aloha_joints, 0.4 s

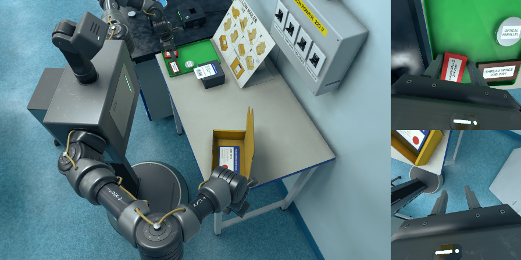R joints 113 40 -121 104 -63 17 -83, 527 -284 1091, 1 13 -99, 83 -55 -7, 40. L joints 95 115 -128 110 -46 -12 -94, 189 636 900, 21 3 -98, 13 -99 0, 60. Torso joints 848. Base. Camera 484 -594 2121, -9 51 -86, 99 9 -5
[1.652, 2.015, -2.237, 1.919, -0.799, -0.215, -1.636, 0.55, 1.977, 0.692, -2.115, 1.815, -1.105, 0.288, -1.442, 0.37, 0.848, 0.000, 0.000, 0.000]

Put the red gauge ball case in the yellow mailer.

[1.653, 2.014, -2.238, 1.918, -0.798, -0.215, -1.636, 0.48, 1.977, 0.691, -2.115, 1.815, -1.105, 0.288, -1.442, 0.37, 0.848, 0.000, 0.000, 0.000]
